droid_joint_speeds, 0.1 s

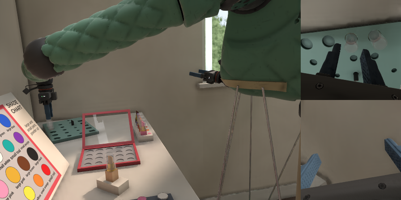R joints -25 89 -31 136 -72 -74 129, 510 -449 1004, 99 -2 17, -2 -100 1, 110. L joints 69 30 -78 65 73 -83 79, 966 237 863, 0 0 -100, 71 -70 0, 35. Torso joints 765. Base. Camera -110 883 1155, 57 -79 -20, -82 -58 -5

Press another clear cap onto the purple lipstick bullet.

[0.00, 0.00, 0.00, 0.00, 0.01, 0.00, 0.00, 0.00, -0.04, -0.03, 0.00, -0.07, -0.03, 0.05, -0.03, 0.68, -0.002, 0.000, 0.000, 0.00]
